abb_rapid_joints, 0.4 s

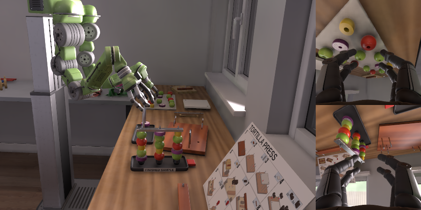R joints 38 -22 61 97 151 123 31, 475 -429 247, 59 -16 -79, 26 96 0, 44, tips 18 -30 147, 18 30 147, -18 30 146, -18 -30 147. L joints 6 -12 18 109 120 112 96, 468 341 74, 31 44 -85, -81 58 0, 55, tips 19 35 147, 18 -36 146, -18 -35 146, -18 35 147. Torso joints 733. Base. Camera 537 -1549 585, -1 96 -29, 100 2 2
T_ROB_R: MoveAbsJ [38.1,-22.2,60.7,96.7,151.4,123.0,31.3], vmax, fine, tool0;
T_ROB_R: g_MoveTo 44.1;
T_ROB_R: Set_thumb [18.1,-30.1,146.7];
T_ROB_R: Set_index [18.4,30.0,146.7];
T_ROB_R: Set_middle [-18.4,29.6,146.4];
T_ROB_R: Set_ring [-18.4,-30.0,146.9];
T_ROB_L: MoveAbsJ [6.4,-11.6,17.6,109.0,119.8,112.4,95.7], vmax, fine, tool0;
T_ROB_L: g_MoveTo 55.3;
T_ROB_L: Set_thumb [18.6,35.3,146.9];
T_ROB_L: Set_index [18.4,-36.0,146.4];
T_ROB_L: Set_middle [-18.4,-35.4,146.4];
T_ROB_L: Set_ring [-18.4,35.2,146.5];
Set_torso [732.9];
Set_base [0.0,0.0,0.0];

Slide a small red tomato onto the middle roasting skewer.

T_ROB_R: g_MoveTo 44.3;
T_ROB_R: Set_thumb [18.1,-30.2,146.6];
T_ROB_R: Set_index [18.4,29.5,146.6];
T_ROB_R: Set_middle [-18.4,29.6,146.3];
T_ROB_R: Set_ring [-18.4,-30.1,146.8];
T_ROB_L: MoveAbsJ [7.0,-10.9,14.2,106.6,123.5,105.3,100.8], vmax, fine, tool0;
T_ROB_L: g_MoveTo 54.1;
T_ROB_L: Set_thumb [18.6,35.0,146.9];
T_ROB_L: Set_index [18.4,-35.4,146.3];
T_ROB_L: Set_middle [-18.4,-34.8,146.4];
T_ROB_L: Set_ring [-18.4,35.1,146.7];
